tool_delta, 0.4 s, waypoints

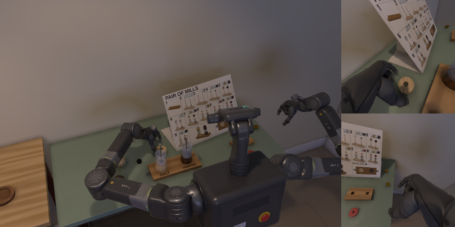R 535 990 1174, -39 92 -3, -7 0 100, 44, tips 16 6 124, 15 87 126, 6 43 74, -10 41 66, -21 40 59. L -89 1107 1119, 38 92 -9, -22 0 -98, 54, tips 15 1 124, 15 -94 125, 7 -43 74, -10 -40 66, -21 -39 59. Base. Camera 1164, -1 63 78, 100 2 0

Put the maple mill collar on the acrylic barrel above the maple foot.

R500500500500500500501t500499500i500500500m500500499r500500500l499500499 L501500538499500501486t500490500i500510500m500500500r500500500l500500500 B500500500
